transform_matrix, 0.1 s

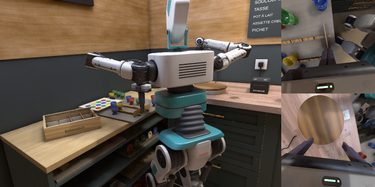R 338 -384 213, 0 0 -100, 0 100 0, 128. L 285 137 50, 0 0 -100, -84 -55 0, 2. Base. Camera -813 595 457, 90 -37 -25, -39 -92 -5
right matrix: -1.000 0.000 0.000 0.338 0.000 1.000 -0.001 -0.384 0.000 -0.001 -1.000 0.213; gripper: 0.128
left matrix: 0.548 -0.837 -0.001 0.285 -0.837 -0.548 0.004 0.137 -0.004 -0.001 -1.000 0.050; gripper: 0.002
base: 0.000 0.000 0.000

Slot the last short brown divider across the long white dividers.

left matrix: 0.547 -0.837 0.001 0.285 -0.837 -0.547 0.003 0.137 -0.002 -0.002 -1.000 0.082; gripper: 0.000
